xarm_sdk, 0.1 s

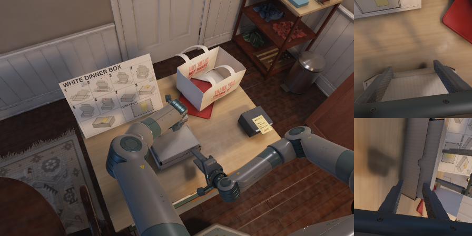R 535 -26 69, 81 0 -59, 59 0 81, 46. L 712 18 58, 20 0 -98, 0 -100 0, 100. Base. Camera 227 273 1106, 43 -26 -86, -46 -89 4
right.set_servo_cartesian([535.1, -26.0, 69.4, 126.0, 0.0, 90.2])
right.set_gripper_position(308)
left.set_servo_cartesian([712.0, 17.6, 58.4, -180.0, -11.7, 0.0])
left.set_gripper_position(663)
base.move(0.0, 0.0, 0.0)

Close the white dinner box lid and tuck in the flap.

right.set_servo_cartesian([552.2, -26.5, 91.7, 125.9, 0.1, 90.1])
left.set_servo_cartesian([711.8, 18.1, 58.1, -179.9, -11.7, 0.0])
base.move(0.0, 0.1, 0.0)
